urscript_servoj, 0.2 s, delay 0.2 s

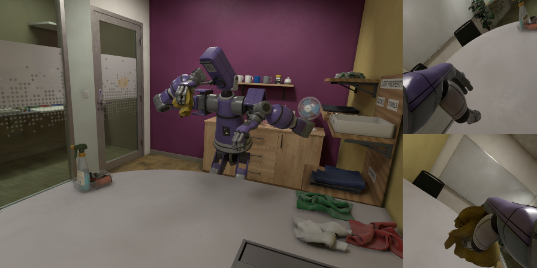R joints 113 25 -53 115 37 -109 62, 541 -47 494, 42 0 -91, 91 0 42, 16, tips 15 31 124, 21 62 125, 4 61 125, -12 57 122. L joints 67 69 -29 129 69 -73 25, 461 222 298, 8 -4 -100, -90 43 -9, 47, tips 15 -16 125, 21 -78 126, 4 -78 126, -12 -79 121. Torso joints 442. Base. Camera 1568 533 617, -88 -41 -22, -43 90 4
servoj([1.9675, 0.4303, -0.9283, 2.0134, 0.6533, -1.8951, 1.0813]) # right
rq_move(214) # right
set_thumb([0.015, 0.031, 0.124]) # right
set_index([0.021, 0.062, 0.125]) # right
set_middle([0.004, 0.061, 0.125]) # right
set_ring([-0.012, 0.057, 0.122]) # right
servoj([1.1657, 1.1993, -0.5069, 2.2510, 1.2067, -1.2683, 0.4334]) # left
rq_move(131) # left
set_thumb([0.015, -0.016, 0.125]) # left
set_index([0.021, -0.078, 0.126]) # left
set_middle([0.004, -0.078, 0.126]) # left
set_ring([-0.012, -0.079, 0.121]) # left
set_torso([0.442])
set_base([0.000, 0.000, 0.0000])

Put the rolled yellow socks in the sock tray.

servoj([1.9690, 0.4285, -0.9284, 2.0128, 0.6531, -1.8960, 1.0815]) # right
rq_move(218) # right
set_thumb([0.015, 0.032, 0.124]) # right
set_index([0.021, 0.061, 0.125]) # right
set_middle([0.004, 0.062, 0.125]) # right
servoj([1.1674, 1.1976, -0.5077, 2.2495, 1.2064, -1.2703, 0.4324]) # left
rq_move(132) # left
set_index([0.021, -0.077, 0.125]) # left
set_middle([0.004, -0.078, 0.125]) # left
set_base([-0.029, -0.025, 0.2364])
